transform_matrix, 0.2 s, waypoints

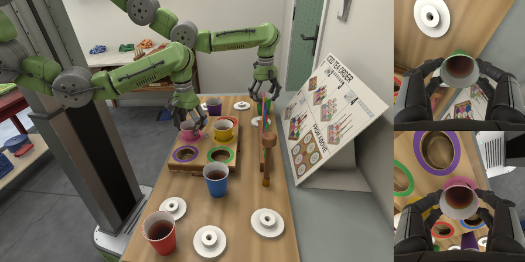R 403 46 100, 0 0 -100, -97 25 0, 53, tips 19 -35 146, 18 34 146, -18 32 146, -18 -33 146. L 628 337 87, 0 0 -100, 82 57 0, 54, tips 19 35 146, 18 -34 146, -18 -32 146, -18 33 146. Base. Camera 718 -547 524, -37 75 -55, 92 36 -12
right matrix: -0.254 -0.967 0.001 0.403 -0.967 0.254 0.005 0.046 -0.005 0.000 -1.000 0.100; gripper: 0.053; thumb: 0.019 -0.035 0.146; index: 0.018 0.034 0.146; middle: -0.018 0.032 0.146; ring: -0.018 -0.033 0.146
left matrix: -0.575 0.818 0.003 0.628 0.818 0.575 0.001 0.337 -0.001 0.003 -1.000 0.087; gripper: 0.054; thumb: 0.019 0.035 0.146; index: 0.018 -0.034 0.146; middle: -0.018 -0.032 0.146; ring: -0.018 0.033 0.146
base: 0.000 0.000 0.000

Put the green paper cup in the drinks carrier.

right matrix: -0.253 -0.967 0.002 0.403 -0.967 0.253 0.001 0.044 -0.002 -0.001 -1.000 0.098; gripper: 0.052; thumb: 0.019 -0.036 0.146; index: 0.018 0.035 0.146; middle: -0.018 0.033 0.146; ring: -0.018 -0.034 0.146
left matrix: -0.575 0.818 0.004 0.628 0.818 0.575 0.002 0.337 -0.001 0.004 -1.000 0.102; gripper: 0.039; thumb: 0.019 0.025 0.144; index: 0.018 -0.019 0.143; middle: -0.018 -0.018 0.144; ring: -0.018 0.018 0.143
